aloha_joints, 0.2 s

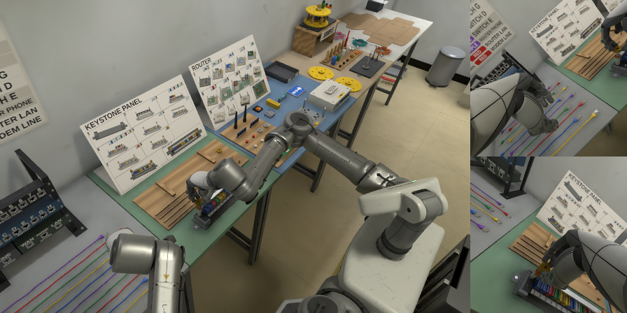R joints 94 27 -73 109 59 -95 99, 609 104 115, 0 0 -100, 100 0 0, 16, tips 16 33 134, 26 66 135, 7 65 134, -12 47 60. L joints 69 101 -51 126 90 -63 37, 562 397 191, -1 0 -100, -98 20 0, 36, tips 14 -25 134, 26 -77 135, 7 -77 136, -11 -43 71. Torso joints 584. Base. Camera 122 562 995, 43 -57 -71, -77 -64 5
[1.203, 1.759, -0.896, 2.193, 1.569, -1.104, 0.650, 0.35, 0.014, -0.025, 0.134, 0.026, -0.077, 0.135, 0.007, -0.077, 0.136, -0.011, -0.043, 0.071, 1.636, 0.470, -1.275, 1.897, 1.035, -1.659, 1.730, 0.16, 0.016, 0.033, 0.134, 0.026, 0.066, 0.135, 0.007, 0.065, 0.134, -0.012, 0.047, 0.060, 0.584, 0.000, 0.000, 0.000]

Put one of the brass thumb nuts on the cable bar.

[1.203, 1.760, -0.896, 2.193, 1.570, -1.102, 0.649, 0.35, 0.015, -0.024, 0.134, 0.026, -0.077, 0.135, 0.007, -0.077, 0.136, -0.011, -0.043, 0.071, 1.628, 0.467, -1.280, 1.897, 1.026, -1.653, 1.732, 0.01, 0.017, 0.051, 0.128, 0.024, 0.057, 0.132, 0.007, 0.059, 0.132, -0.012, 0.047, 0.060, 0.584, 0.000, 0.000, 0.000]
